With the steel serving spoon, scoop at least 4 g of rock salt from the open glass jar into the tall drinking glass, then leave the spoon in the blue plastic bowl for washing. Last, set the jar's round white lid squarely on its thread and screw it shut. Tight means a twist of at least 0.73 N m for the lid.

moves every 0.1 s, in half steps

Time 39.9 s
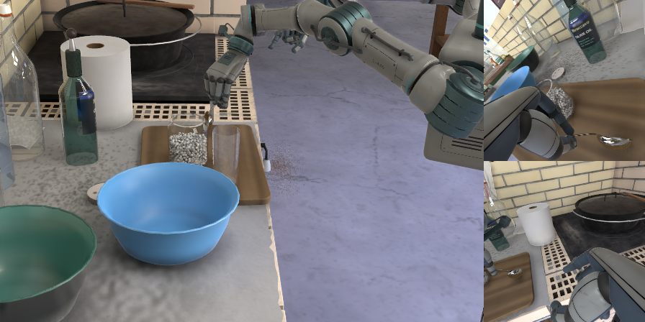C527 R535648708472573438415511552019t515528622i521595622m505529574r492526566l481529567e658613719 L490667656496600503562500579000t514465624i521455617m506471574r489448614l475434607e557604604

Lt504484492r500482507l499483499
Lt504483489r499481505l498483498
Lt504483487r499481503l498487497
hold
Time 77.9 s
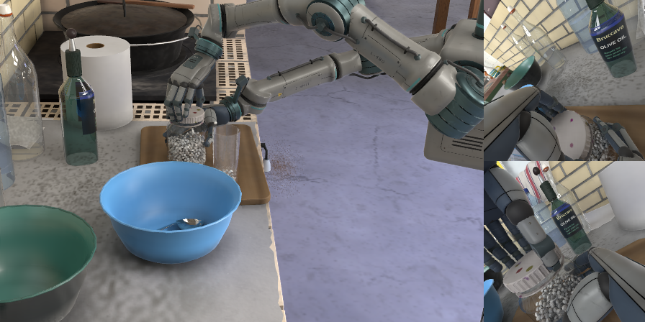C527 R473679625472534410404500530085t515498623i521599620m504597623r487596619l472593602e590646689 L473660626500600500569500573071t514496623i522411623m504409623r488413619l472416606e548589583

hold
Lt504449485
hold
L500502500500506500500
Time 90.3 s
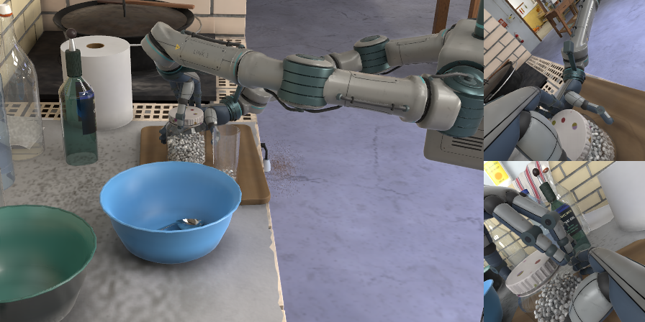C527 R474679626472534410405500530093t516482618i521611615m504613619r487613615l472608594e590646690 L474659625500600500474500403093t516509622i521398620m504397623r487396620l472400599e533613551

R514484542 L500456502t499499500e503490505
R521478555 L500442502
R522476564 L500434500
R520476563 L500430500
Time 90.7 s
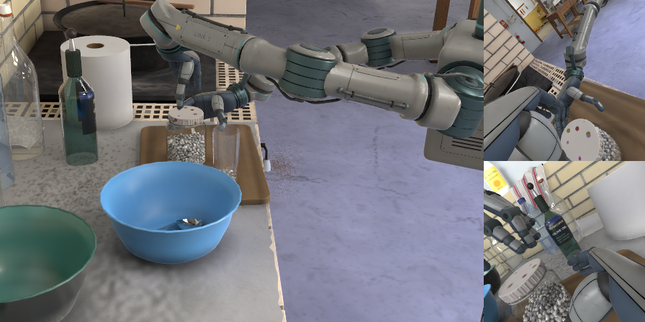C527 R478674639472534410405500530093t515482618i521611615m504613619r487613615l472608594e596643697 L475647625500600500474500403093t515508622i521398620m504397623r487396620l472400599e533610553

R520474563 L500432500
R518476559500500500500 L500438500
R516482547 L500452502
R510488530 L500470500
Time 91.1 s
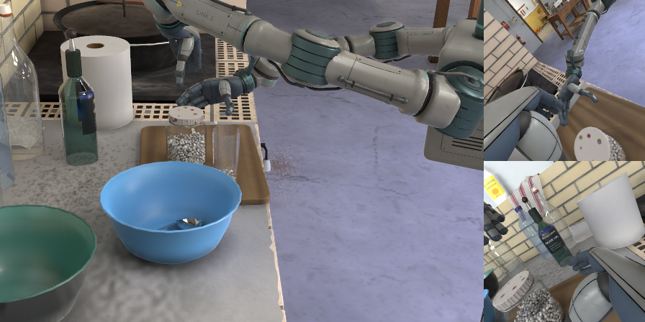C527 R481670650472534410405500530093t515482618i521611615m504613619r487613615l472608594e602641704 L475635625500600500474500403093t515508622i521398620m504397623r487396620l472400599e535604557

L498486500
R499500504
hold
hold
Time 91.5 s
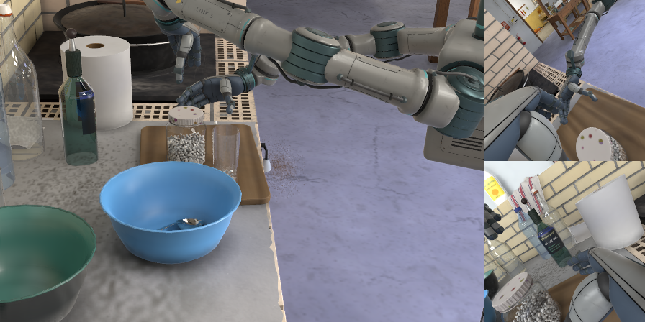C527 R482669651472534410405500530093t515482618i521611615m504613619r487613615l472608594e602640704 L474633625500600500474500403093t515508622i521398620m504397623r487396620l472400599e535604558

L502500500
hold
R500500500
hold
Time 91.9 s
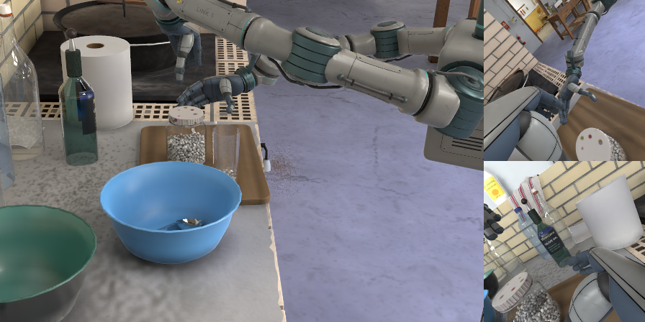C527 R482669651472534410405500530093t515482618i521611615m504613619r487613615l472608594e603640704 L475633625500600500474500403093t515508622i521398620m504397623r487396620l472400599e535604558

hold
hold
hold
hold
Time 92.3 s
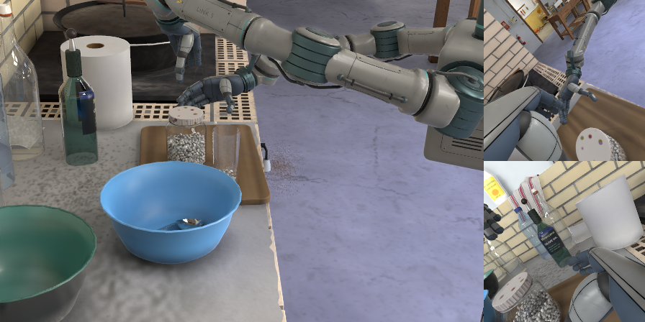C527 R482669651472534410405500530093t515482618i521611615m504613619r487613615l472608594e603640705 L475633625500600500474500403093t515508622i521398620m504397623r487396620l472400599e535604558

hold
hold
hold
hold
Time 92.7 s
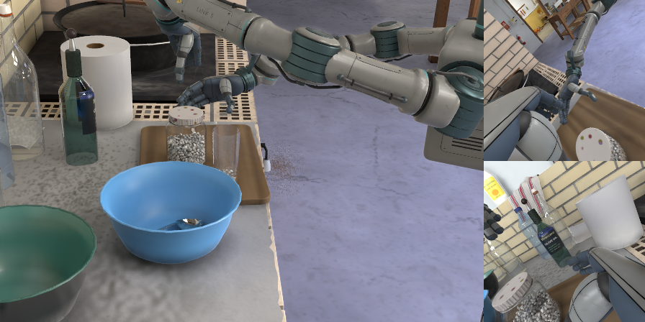C527 R482669651472534410405500530093t515482618i521611615m504613619r487613615l472608594e603640705 L475633625500600500474500403093t515508622i521398620m504397623r487396620l472400599e535604558

done
